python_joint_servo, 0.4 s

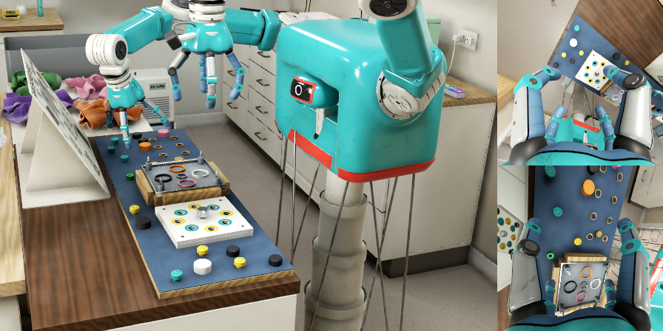R joints 100 27 -90 55 113 -108 -98, 500 -148 144, -34 -25 -90, -79 60 14, 126, tips 0 -73 123, 72 0 123, 0 72 123, -72 0 123. L joints 138 61 -123 80 -44 89 17, 479 279 336, -1 0 -100, 97 -23 0, 82, tips 0 51 124, 44 0 124, 0 -44 124, -44 0 124. Torso joints 447. Base. Camera 847 1300 656, -37 -84 -39, -92 39 3
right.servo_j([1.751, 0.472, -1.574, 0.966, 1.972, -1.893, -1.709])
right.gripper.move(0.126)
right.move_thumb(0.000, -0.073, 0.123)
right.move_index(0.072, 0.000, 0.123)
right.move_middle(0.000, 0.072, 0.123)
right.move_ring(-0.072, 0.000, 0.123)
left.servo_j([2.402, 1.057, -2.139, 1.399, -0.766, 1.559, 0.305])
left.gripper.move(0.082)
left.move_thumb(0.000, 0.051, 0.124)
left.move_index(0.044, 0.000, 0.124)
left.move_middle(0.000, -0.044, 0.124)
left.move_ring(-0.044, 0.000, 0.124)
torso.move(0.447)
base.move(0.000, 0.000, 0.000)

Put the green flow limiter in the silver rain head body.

right.servo_j([1.737, 0.452, -1.578, 0.933, 1.960, -1.906, -1.771])
left.servo_j([2.285, 0.901, -2.168, 1.416, -0.746, 1.343, 0.670])
left.gripper.move(0.055)
left.move_thumb(0.000, 0.036, 0.124)
left.move_index(0.031, 0.000, 0.124)
left.move_middle(0.000, -0.031, 0.124)
left.move_ring(-0.031, 0.000, 0.124)
